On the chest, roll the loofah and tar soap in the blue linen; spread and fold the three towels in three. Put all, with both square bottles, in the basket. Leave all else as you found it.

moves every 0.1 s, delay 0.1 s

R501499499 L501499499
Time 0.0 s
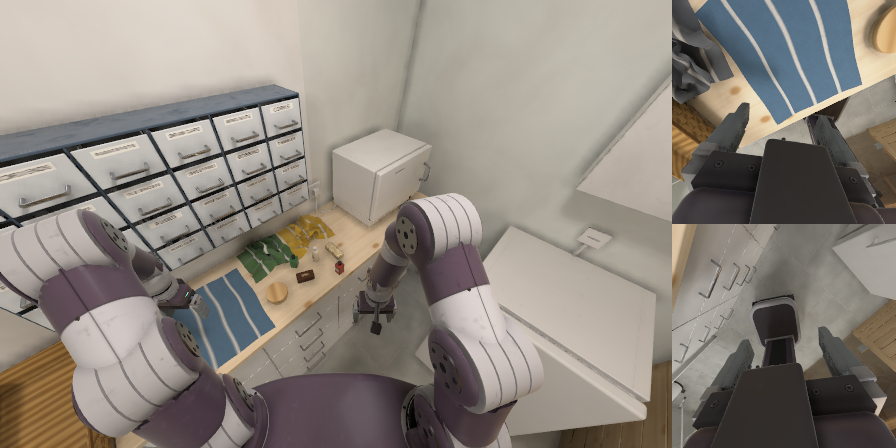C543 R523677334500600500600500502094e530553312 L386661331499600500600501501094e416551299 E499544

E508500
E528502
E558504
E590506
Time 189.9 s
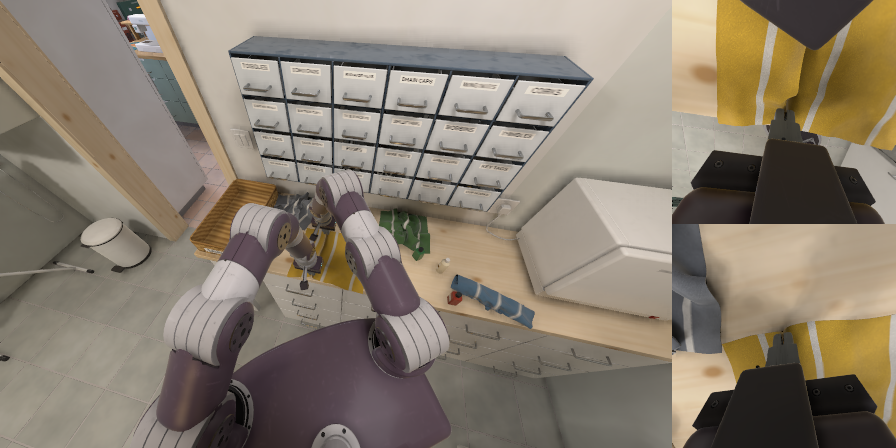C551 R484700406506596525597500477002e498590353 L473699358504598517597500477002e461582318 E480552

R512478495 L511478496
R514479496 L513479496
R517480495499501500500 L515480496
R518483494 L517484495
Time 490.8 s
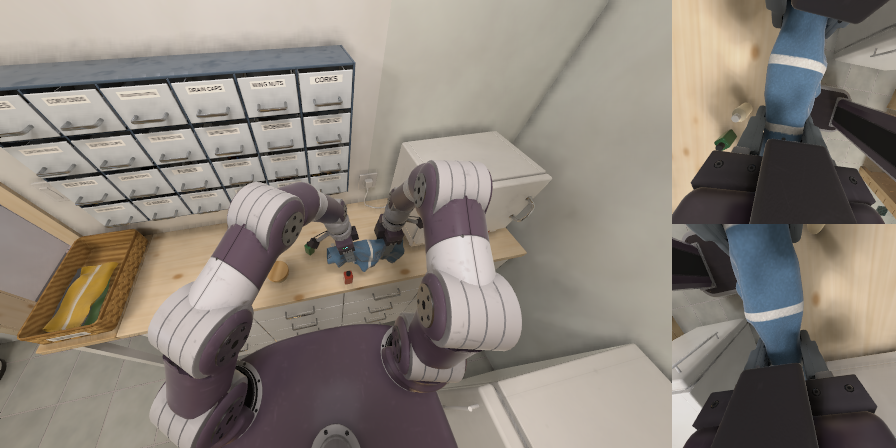C551 R535667364493600499480500598044e538557319 L507665358524597504520500402048e470563311 E489552

B499505500
B499504500
B499503500
B500502500
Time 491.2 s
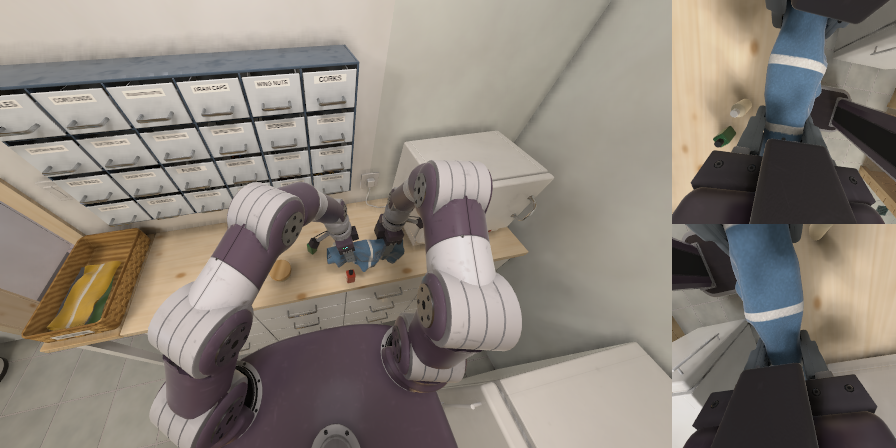C551 R535667364493600499480500598044e537557319 L507665359524597505520500402048e470563311 E489552

hold
B500501500
B500502500
B499503500
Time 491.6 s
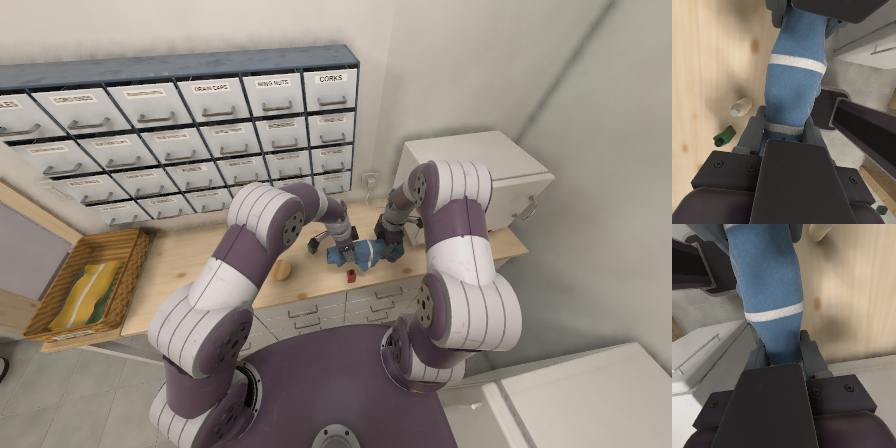C551 R535667364493600499480500598044e537557318 L506665358524597504520500402048e469563310 E489552

B499505500
L499499498 B499506500
B499507500
B498508500
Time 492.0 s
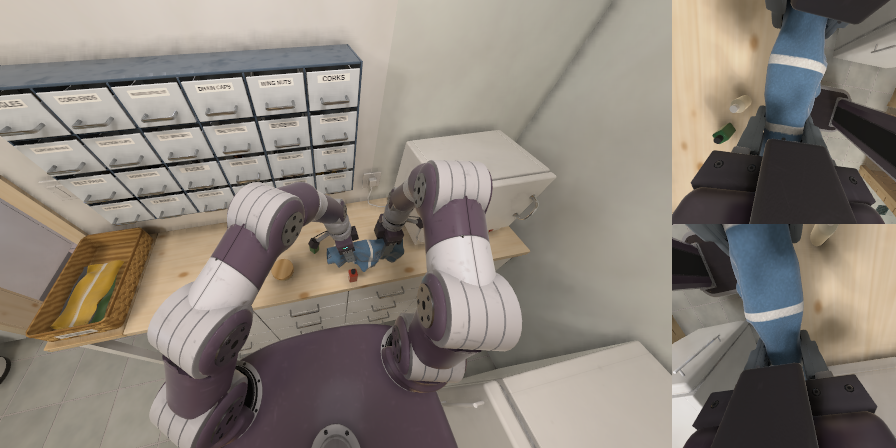C551 R535667364493600499480500598044e537557319 L507665358524597505520500402048e470563311 E489552

B498508500
B498509500
B498510500
B498510500
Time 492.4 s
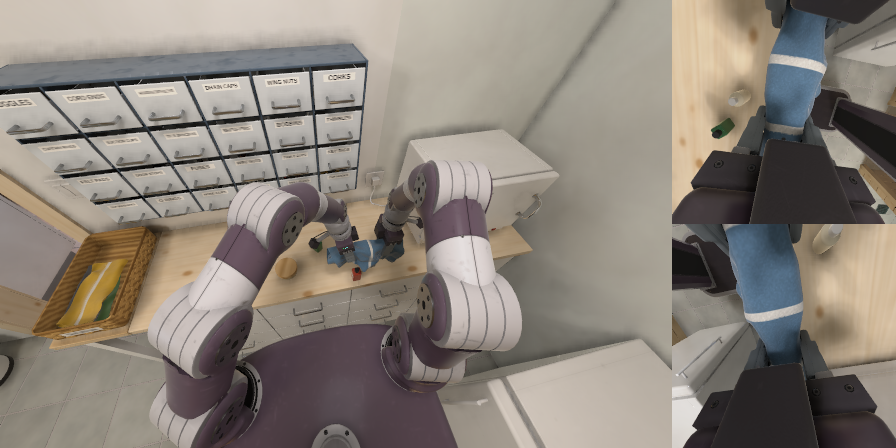C551 R535667364493600499480500598044e537557319 L507665358524597505520500402048e469563311 E489552

B498510501
B498510500
B498510500
B498509500
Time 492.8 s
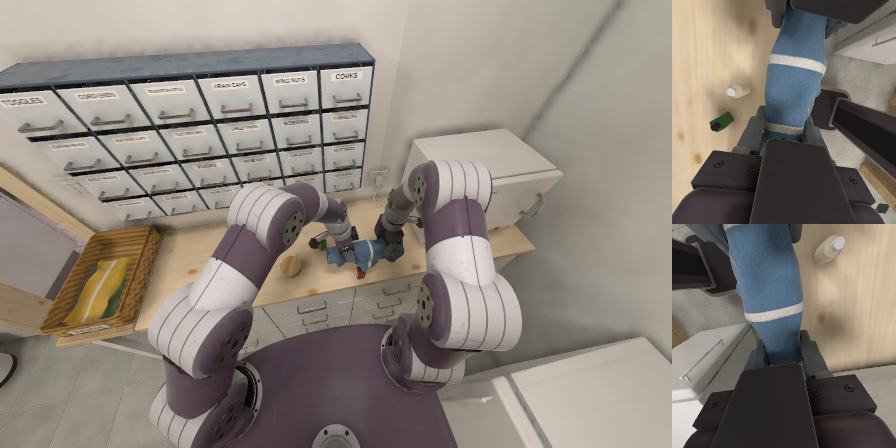C551 R535667364493600499480500598044e537557319 L507665358524597505520500402048e470563311 E489552

B498509500
B499509500
B499508500
B499506500
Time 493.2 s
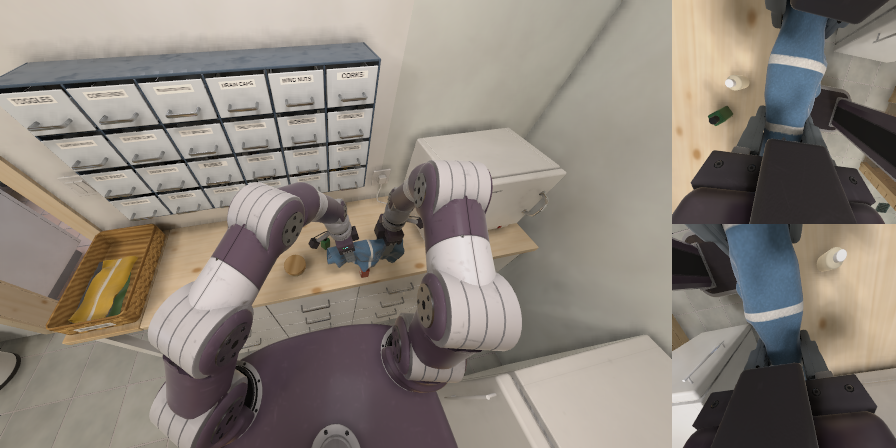C551 R535667364493600499480500598044e537557319 L507665358524597505520500402048e470563311 E489552

B499505500
B499504500
B499503500
hold
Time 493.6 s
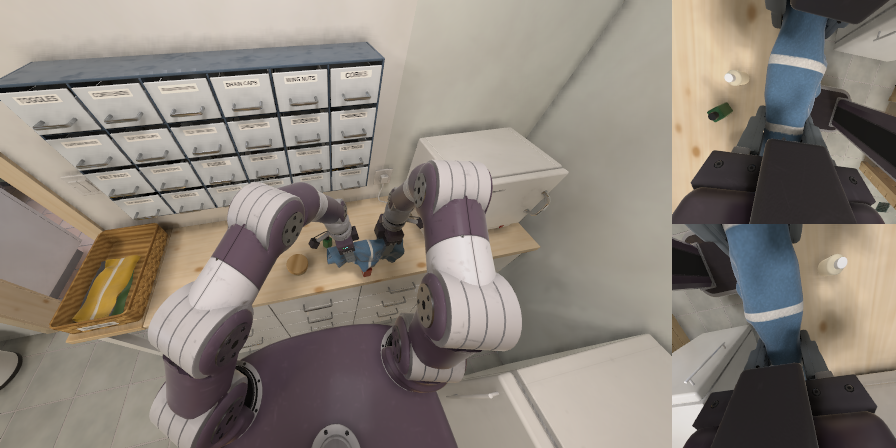C551 R535667364493600499480500598044e537557319 L507665358524597505520500402048e470563311 E489552

B500501500
B500501500
B499502500
B499504500
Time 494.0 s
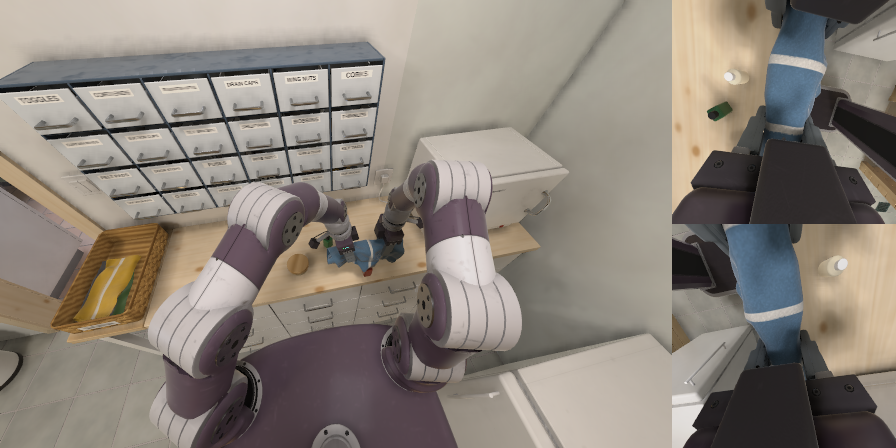C551 R535667364493600499480500598044e537557319 L507665358524597504520500402048e470563310 E489552

B499505500
B499506500
B499507500
B499508500
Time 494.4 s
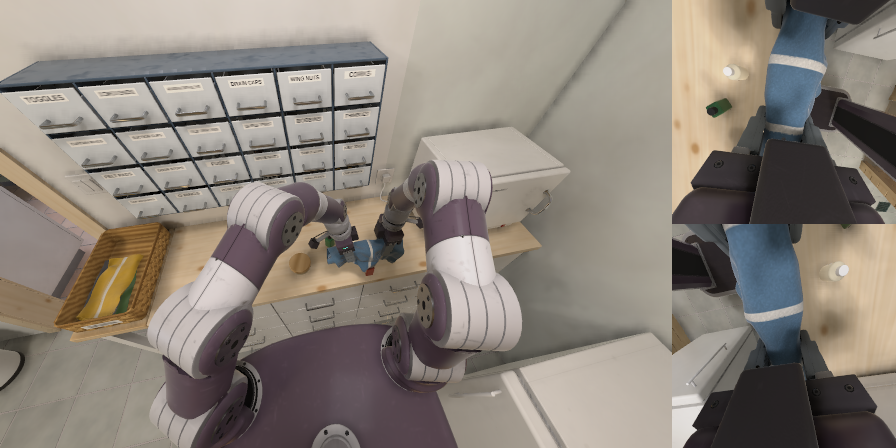C551 R535667364493600499480500598044e537557319 L507665358524597505520500402048e470563311 E489552

B498508500
B498509500
B498510500
B498510500
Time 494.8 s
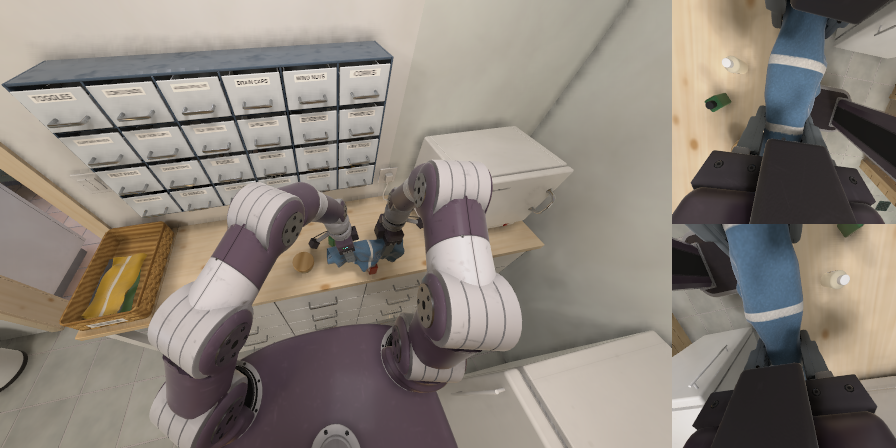C551 R535667364493600499480500598044e537557319 L507665358524597505520500402048e470563311 E489552

B498510500
B498510500
B498510500
B498510500
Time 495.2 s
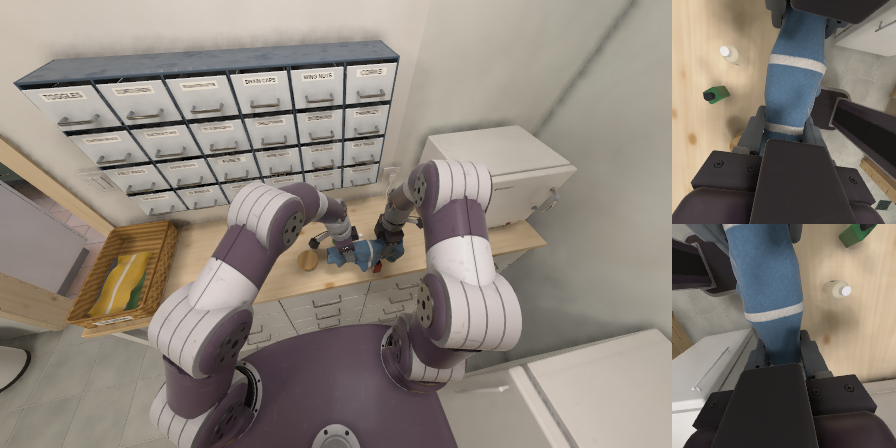C551 R535667364493600499480500598044e537557319 L507665358524597504520500402048e470563310 E489552

B498509500
B498508500
B499507500
B499506500
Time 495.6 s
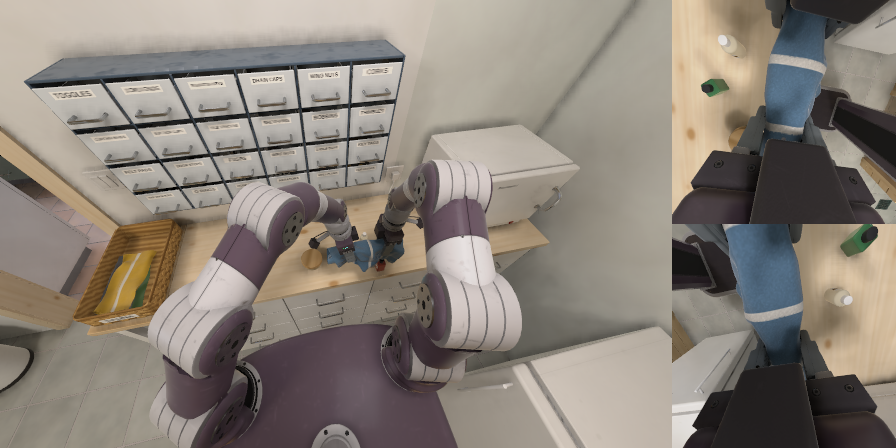C551 R535667364493600499480500598044e537557319 L507665359524597505520500402048e470563311 E489552

B499505501
B499504501
hold
hold
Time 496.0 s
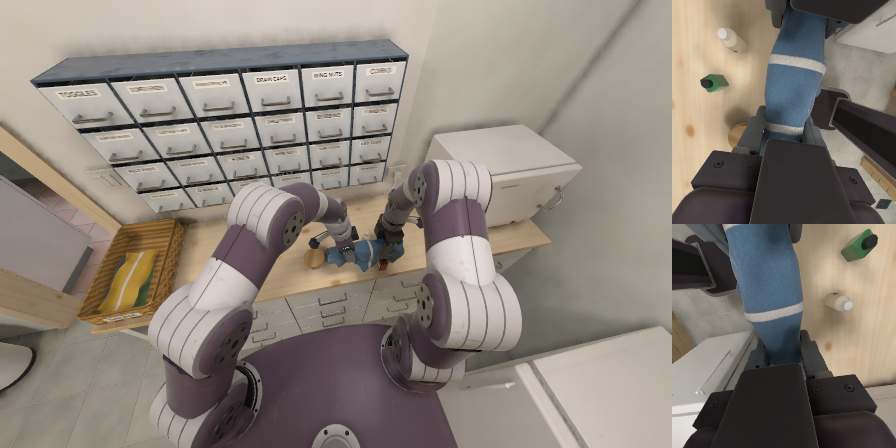C551 R535667364493600499480500598044e537557319 L507665358524597505520500402048e470563311 E489552

B500501499
B500502499
B499503500
B499504501
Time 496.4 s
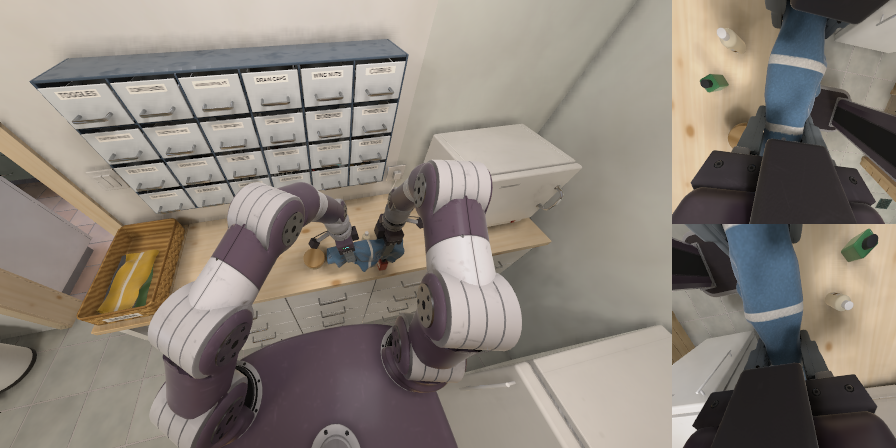C551 R535667364493600499480500598044e537557318 L507665358524597504520500402048e469563310 E489552

B499505500
B499506500
B498508500
B498509500
